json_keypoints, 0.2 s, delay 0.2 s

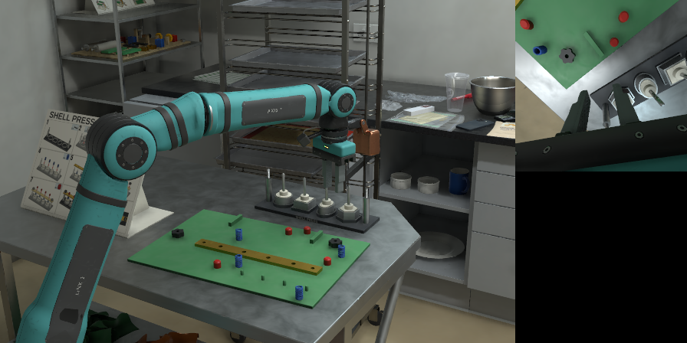R 868 -9 141, 0 1 -100, -4 100 1, 34. Camera -188 -1311 799, 50 79 -35, 84 -55 -3
{"arm": {"points": [868.1, -9.8, 261.2, 868.9, -35.9, 141.1, 866.8, 17.6, 141.4]}}

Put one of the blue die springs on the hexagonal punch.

{"arm": {"points": [812.6, -102.9, 243.2, 815.3, -129.5, 123.2, 808.9, -76.3, 123.3]}}
